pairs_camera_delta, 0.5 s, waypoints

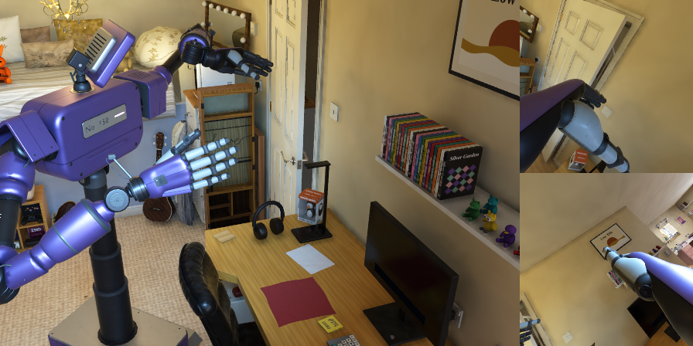R -220 -79 1849, 51 -40 76, 79 -15 -60, 48, tips 103 177 134, 44 239 183, 8 262 185, -30 244 180, -69 210 155. L 10 -478 2389, 87 48 -7, -31 43 -85, 168, tips 26 18 216, 37 -182 218, 7 -183 219, -22 -184 213, -49 -181 180. Camera 2245, 0 -90 -44

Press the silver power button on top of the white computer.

R: position x=+0 y=+0 z=+0 rotation rx=-0.1 ry=+0.0 rz=-0.1 grip=-48 thumb thumb_x=-64 thumb_y=-97 thumb_z=+6 index index_x=-15 index_y=-147 index_z=+38 middle middle_x=+3 middle_y=-186 middle_z=-47 ring ring_x=+12 ring_y=-174 ring_z=-63 little little_x=+29 little_y=-142 little_z=-48 | L: position x=+0 y=+0 z=+0
